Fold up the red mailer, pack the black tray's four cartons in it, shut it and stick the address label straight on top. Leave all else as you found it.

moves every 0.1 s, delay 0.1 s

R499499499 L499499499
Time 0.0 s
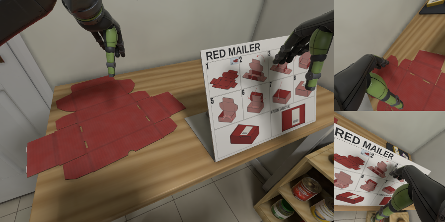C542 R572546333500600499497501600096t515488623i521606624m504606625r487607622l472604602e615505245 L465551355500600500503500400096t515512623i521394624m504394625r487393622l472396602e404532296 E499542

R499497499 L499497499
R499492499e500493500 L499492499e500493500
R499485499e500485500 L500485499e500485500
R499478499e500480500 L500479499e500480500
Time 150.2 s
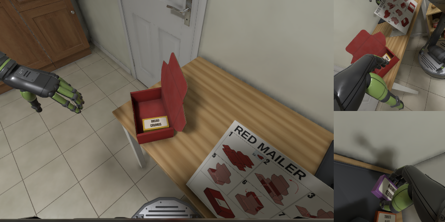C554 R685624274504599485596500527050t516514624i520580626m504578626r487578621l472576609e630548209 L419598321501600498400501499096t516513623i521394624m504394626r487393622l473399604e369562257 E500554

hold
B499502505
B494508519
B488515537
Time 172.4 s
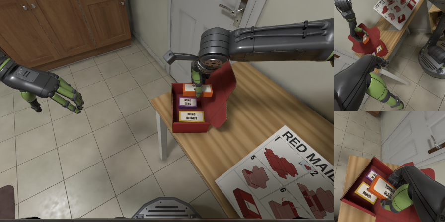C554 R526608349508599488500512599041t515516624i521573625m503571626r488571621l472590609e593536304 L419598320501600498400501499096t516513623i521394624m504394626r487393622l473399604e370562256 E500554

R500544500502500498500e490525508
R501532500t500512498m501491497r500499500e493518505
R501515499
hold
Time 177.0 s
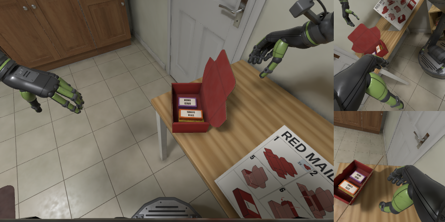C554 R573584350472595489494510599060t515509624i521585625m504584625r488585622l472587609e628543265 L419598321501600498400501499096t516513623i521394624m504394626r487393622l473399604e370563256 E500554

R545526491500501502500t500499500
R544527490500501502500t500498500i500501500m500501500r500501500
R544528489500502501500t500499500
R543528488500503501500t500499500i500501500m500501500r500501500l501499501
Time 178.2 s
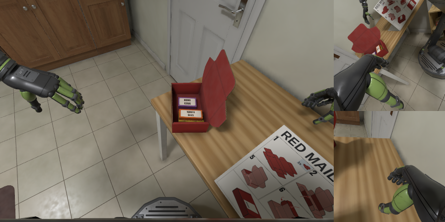C554 R630619330469595497516509598067t515506624i521587625m504588625r487588622l472590609e634553235 L419598321501600498400501499096t516513623i521394624m504394626r487393622l473399604e369563256 E500554

R533502461498514493500r500501500e496502465
R531497458497515491500e493502461
R529492457496515491500e492499463
R527489457496515491500e490496464
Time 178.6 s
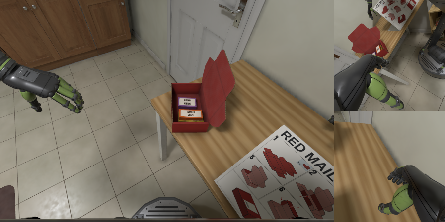C554 R645621313479598499537509592068t515506624i521588625m503588625r487589622l472591609e632554219 L419598321501600498400501499096t516513623i521394624m504394626r487393622l473399604e369563257 E500554

R525488456495515492500e489497467
R525487456495515493500e488498469
R525488456495514494500
R524490456495514495500t500499500
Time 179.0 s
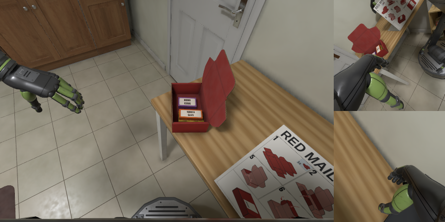C554 R658616294491599496559509580068t515506624i521588625m503588625r487589622l472591609e628553204 L419598321501600498400501499096t516513623i521394624m504394626r487393622l473399604e369563257 E500554

R524494456496513496500
R522497460497512497500e488498479
R513499476
R504499492499502500500
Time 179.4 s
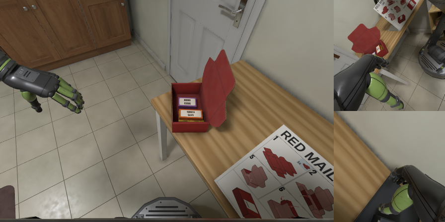C554 R669613275496600492574508566068t515505624i521588625m503588625r487589622l472591609e622551194 L419598321501600498400501499096t516513623i521394624m504394626r487393622l473399604e369563257 E500554

R500499500
R499499501500500500500
R499499501 B500500499
B502500492
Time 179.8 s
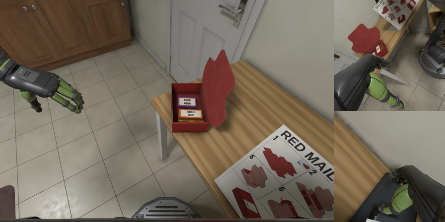C554 R670613273496600491576509565068t515505624i521588625m503588625r487589622l472591609e622551193 L419598321501600498400501499096t516513623i521394624m504394626r487393622l473399604e369563257 E500554

B505501480
B508502465
B511502453
B514502442
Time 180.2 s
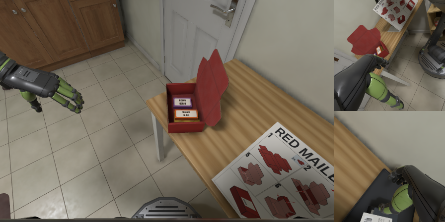C554 R670613273495600492575509565068t515505624i521588625m503588625r487589622l472591609e621551194 L419598321501600499400501499096t516513623i521394624m504394626r487393622l473399604e369563258 E500554

B516502434
B518502429
B518502428
B517502430
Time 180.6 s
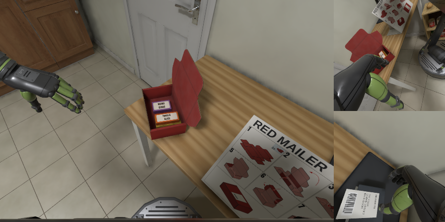C554 R670613273496600492575509565068t515505624i521588625m503588625r487589622l472591609e622551193 L419598321501600498400501499096t516513623i521394624m504394626r487393622l473399604e370563257 E500554

B516502434
B514502441
B512502451
B509501463
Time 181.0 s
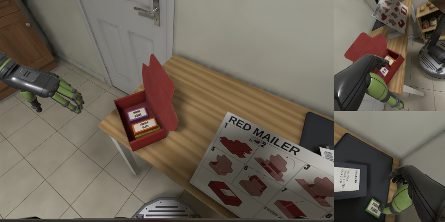C554 R670613273495600492575509565068t515505624i521588625m503588625r487589622l472591609e622551193 L419598321501600498400501499096t516513623i521394624m504394626r487393622l473399604e370563257 E500554

B505501476
hold
hold
hold
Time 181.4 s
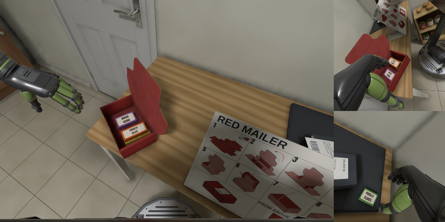C554 R670613273495600492575509565068t515505624i521588625m503588625r487589622l472591609e621551192 L419598321501600498400501499096t516513623i521394624m504394626r487393622l473399604e369563256 E500554

hold
hold
hold
R497518499501500499500
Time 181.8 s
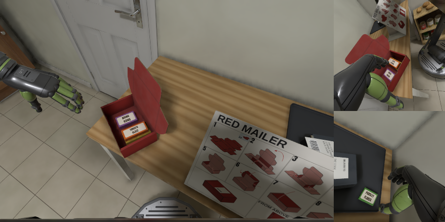C554 R670613273496600492575509565068t515505624i521588625m503588625r487589622l472591609e622551193 L419598321501600498400501499096t516513623i521394624m504394626r487393622l473399604e369563257 E500554

R495538497503499498500
R496545496504499498500e498513497 Le500500500
R497544497504499498500e498517498
R497544498504499498500e500518502
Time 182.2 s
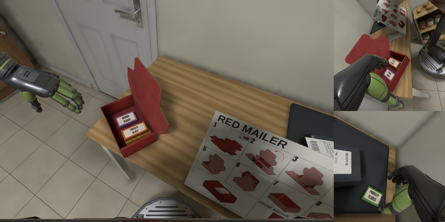C554 R669626272498600495575505566068t515505624i521588625m503589625r487589622l472591609e621554192 L419598321501600498400501499096t516513623i521394624m504394626r487393622l473399604e370563257 E500554

R497543499503499498500e500519503
R499535499
R500526500t500505500i500495500m501495500r500495500l500495501
R499519500501500500500l500494501
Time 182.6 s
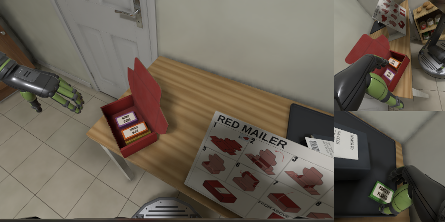C554 R668645272500600499574501567068t515505624i521588625m503589625r487589622l472591609e621562194 L419598321501600498400501499096t516513623i521394624m504394626r487393622l473399604e369563257 E500554

R499514500t500505500i500495500m500495500r500495500l500495500
R500507500t500504500i500495500m500495500r500495500l500496500
Rt500504500i500495500m500495500r500495500l500496500
Rt500504500i500495500m500495500r500495500l500496500
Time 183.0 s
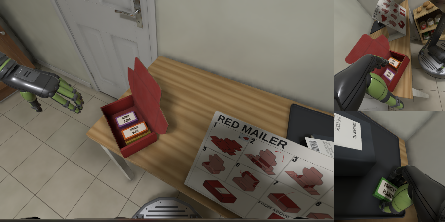C554 R668652272500600500574500567057t515511624i521582625m504582625r487583622l473583609e622565196 L419598321501600498400501499096t516513623i521394624m504394626r487393622l473399604e369563257 E500554

Rt500504500i500495500m500495500r500495500l500496500
Rt500504500i500495500m500495500r500495500l500496500
Rt500499500i500498500m500495500r500495500l500496500
R499499500t500503500m500501500r500495500l500495500
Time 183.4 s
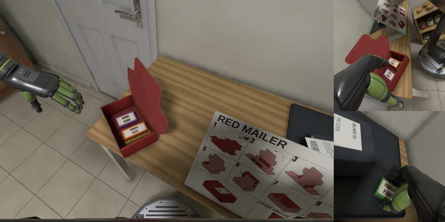C554 R668652272500600500574500567048t515514624i521576625m504576625r487576622l472578609e622565196 L419598321501600498400501499096t516513623i521394624m504394626r487393622l473399604e369563257 E500554

Rt501508499i500498499m500501499r500497500
Rt501514498i500495499m500500499r500499500
R499499500m500498499
Rt499512499i500493500m500496500l500499500
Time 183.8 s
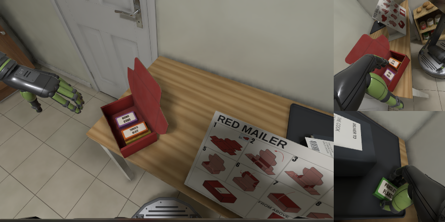C554 R668652272500600500574500567046t516515624i521576625m504576625r487574622l472573609e622565196 L419598321501600498400501499096t516513623i521394624m504394626r487393622l473399604e369563257 E500554

Ri500492499
hold
hold
R499493500
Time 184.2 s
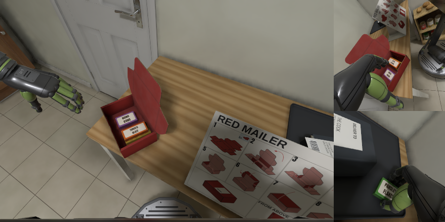C554 R668652272500600500574500567045t515515624i521575625m504575625r487575622l472573609e622565196 L419598321501600498400501499096t516513623i521394624m504394626r487393622l473399604e369563257 E500554

R499483500
R499471501
R499461503e498484493
R497455508e498484494
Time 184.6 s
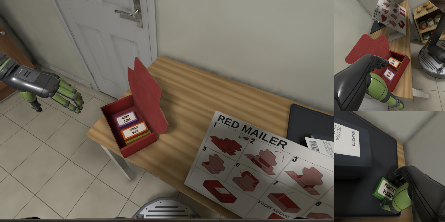C554 R667645272500600500574500567045t515515624i521575625m504575625r487575622l472573609e621561194 L419598321501600498400501499096t516513623i521394624m504394626r487393622l473399604e369563257 E500554

R494454516e501488500
R490458526500499500500
R484465534500497500500
R478471538499495500500
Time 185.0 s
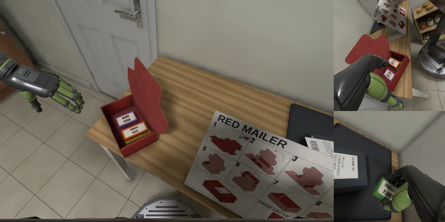C554 R665626279500600500574500568045t515515624i521575625m504575625r487575622l472573609e622556194 L419598321501600498400501499096t516513623i521394624m504394626r487393622l473399604e370563257 E500554

R472475538500493500500
R468476535500491500500e509501517
R466474531500489500500
R465472529500488500500
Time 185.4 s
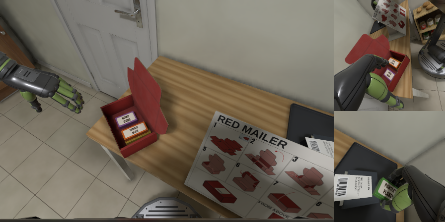C554 R653614295500600500566500575045t515515624i521575625m504575625r487575622l472573609e626554201 L419598321501600498400501499096t516513623i521394624m504394626r487393622l473399604e369563257 E500554

R464472527500488500500
R464472527500488500500
R464471527500489500500
R465471528500490501500
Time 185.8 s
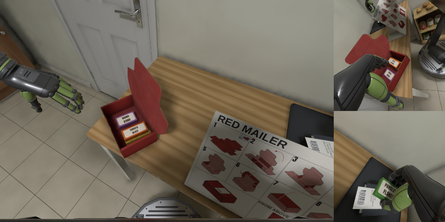C554 R638602308501600500552500586045t515515624i521575625m504575625r487575622l472573609e630553210 L419598321501600498400501499096t516513623i521394624m504394626r487393622l473399604e370563257 E500554

R466471528500491501500
R467471528500491500500i499494499r501497499
R467470529501492500500
R467470530501493500500
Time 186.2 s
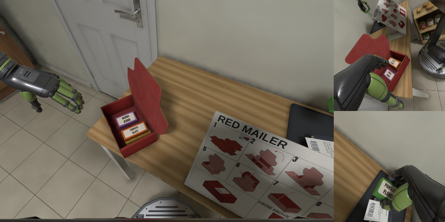C554 R623590320500600499539501592045t515515624i521575625m504575625r487575622l472573609e634552224 L419598321501600498400501499096t516513623i521394624m504394626r487393622l473399604e369563257 E500554

R467471530500493500500
R467473529500494500500
R466476528500494500500r500499500
R474482521500495500500
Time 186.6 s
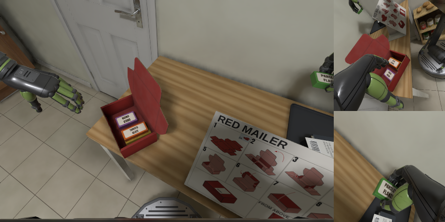C554 R608578333500600500529500596045t515515625i521575625m504575625r488574622l472573609e634550243 L419598321501600498400501499096t516513623i521394624m504394626r487393622l473399604e370563257 E500554

R488491509
R498497500501499501500
hold
hold
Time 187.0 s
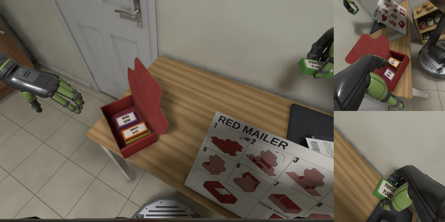C554 R602573339500600500524500597045t515515625i521575625m504575625r488575622l472573609e633548252 L419599320501600498400501499096t516513623i521394624m504394626r487393622l473399604e370562256 E500554

B500501499
B499505495
B498511489
B496518484
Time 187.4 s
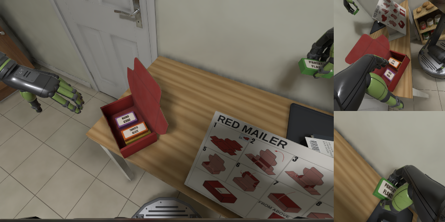C554 R601574339499600500524500597045t515515625i521575625m504575625r488575622l472573609e632548252 L419598321501600498400501499096t516513623i521394624m504394626r487393622l473399604e369562256 E500554

B495524479
R496497497500500499500 B495530473
B494535468
B493539463
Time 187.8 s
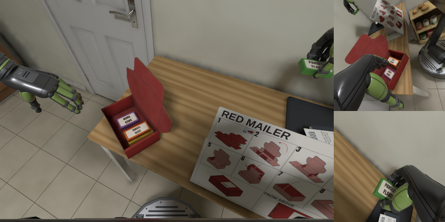C554 R601573339500600500524500597045t515515625i521575625m504575625r488575622l472573609e632548252 L419598321501600498400501499096t516513623i521394624m504394626r487393622l473399604e369562256 E500554

B493544459
B493548455
B492552452
B491556449
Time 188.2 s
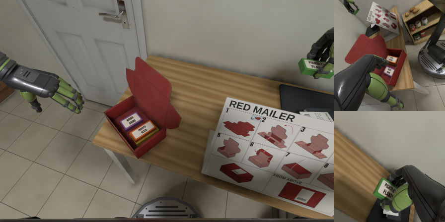C554 R601574339500600500524500597045t515515625i521575625m504575625r488575622l472573609e632548252 L419598321501600498400501499096t516513623i521394624m504394626r487393622l473399604e369562257 E500554

B491559446
B491562443
B491564441
B490565440
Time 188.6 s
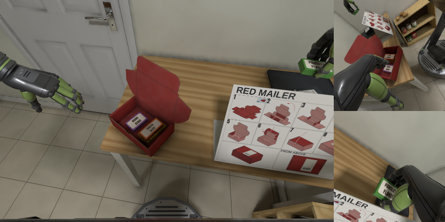C554 R601573339500600500524500597045t515515625i521575625m504575625r488575622l472573609e632548252 L419598321501600498400501499096t516513623i521394624m504394626r487393622l473399604e369563257 E500554

R499499500 B490565439
B491566439
B491566439
Rt499512498i501494499m500497499 B491565440
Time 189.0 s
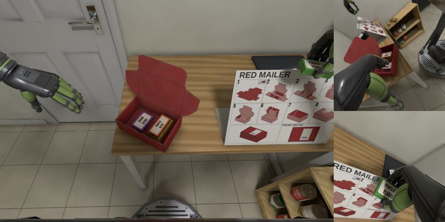C554 R602573339500600500524500597045t515515625i521575625m504575625r488575622l472573609e633548253 L419598321501600498400501499096t516513623i521394624m504394626r487393622l473399604e369563257 E500554

B491563441
B491562443
B491559445
B491556448
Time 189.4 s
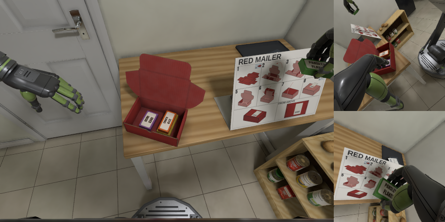C554 R602573339500600500524500597045t514515624i522575625m504575625r488575622l472573609e633548252 L419598321501600498400501499096t516513623i521394624m504394626r487393622l473399604e370563257 E500554

B491553451
B492549455
B493545459
B493540463
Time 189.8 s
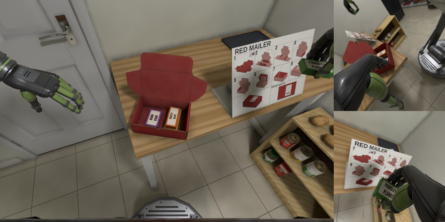C554 R602573339500600500524500597045t514515624i522575625m504575625r488575622l472573609e633548252 L419599321501600498400501499096t516513623i521394624m504394626r487393622l473399604e370563257 E500554

B494535467
B495530472
B496524478
B496518483
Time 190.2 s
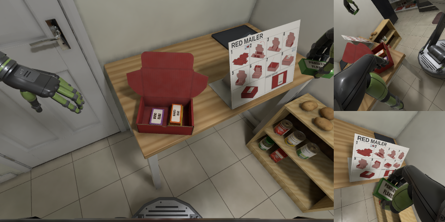C554 R602573339500600500524500597045t514515624i522575625m504575625r488575622l472573609e633548252 L419599321501600498400501499096t516513623i521394624m504394626r487393622l473399604e370563257 E500554

B497512488
Rt501512499i499495500 B499507494
hold
hold
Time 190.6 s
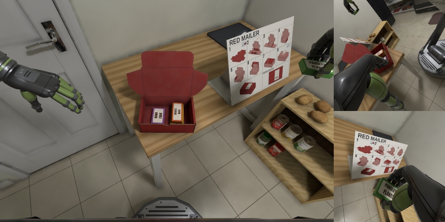C554 R602573339500600500524500597045t514515624i521575625m504575625r488575622l472573609e633548252 L420599321501600498400501499096t516513623i521394624m504394626r487393622l473399604e370563257 E500554

hold
hold
hold
hold
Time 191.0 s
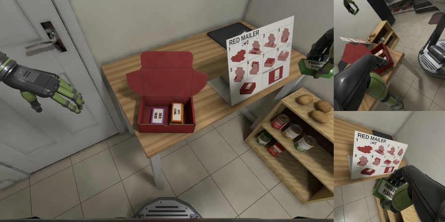C554 R601574339500600500524500597045t515515624i521576626m504575625r488575622l472573609e632548252 L419598321501600498400501499096t516513623i521394624m504394626r487393622l473399604e369562256 E500554

hold
hold
hold
R500501499 L500501499
R500506499e500508500 L500507499e500508500
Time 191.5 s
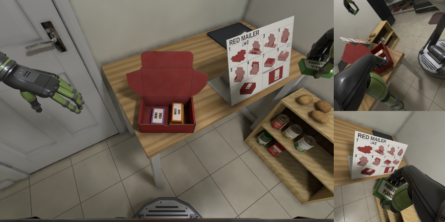C554 R602573339500600500524500597045t515515624i521576626m504575625r488575622l472573609e633548252 L419598321501600498400501499096t516513623i521394624m504394626r487393622l473399604e370562256 E500554

R500514498e500516500 L500514499e500517500
R500521498e500521500 L500521498e500522500
R500525499e500522499 L500525498e500522499
R500524499e500522499 L500524499e500521500
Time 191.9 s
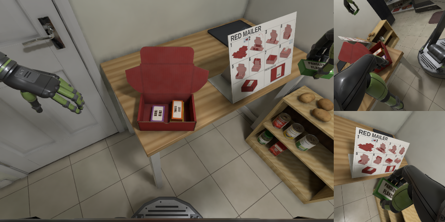C554 R602574339500600500524500597045t515515624i521576626m504575625r488575622l472573609e633548252 L419599321501600498400501499096t516513623i521394624m504394626r487393622l473399604e370563256 E500554

R500521499e500522500 L500521500e500521501
R500520499e500522501 L500520500e500522500
R500519499e500521501 L500519499e500522500
R500517499e500520501 L500517499e500521500
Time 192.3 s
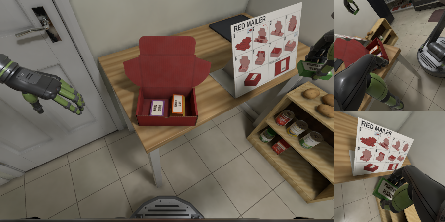C554 R602575339500600500524500597045t515515624i521576626m504575625r488575622l472573609e633549252 L419600321501600498400501499096t516513623i521394624m504394626r487393622l473399604e370563256 E500554

R499513499e500519502 L500513499e500519501
R499506499e500512502 L500507499e500512501
R500500499 L499501499
hold
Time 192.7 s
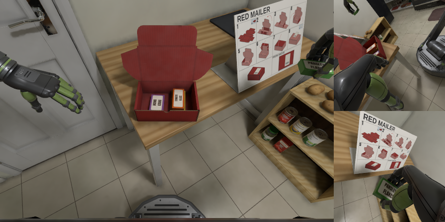C554 R601573339500600500524500597045t515515624i521576626m504575625r488575622l472573609e633548252 L419598321501600498400501499096t516513623i521394624m504394626r487393622l473399604e370562257 E500554

hold
hold
R482504501500499500500 L508498505496494498500t499497501i500502501m500503500r500503500l499498499
R463508503500497500500 L516495512493487495500t499495501i500505501m500505499r500505500l499500500
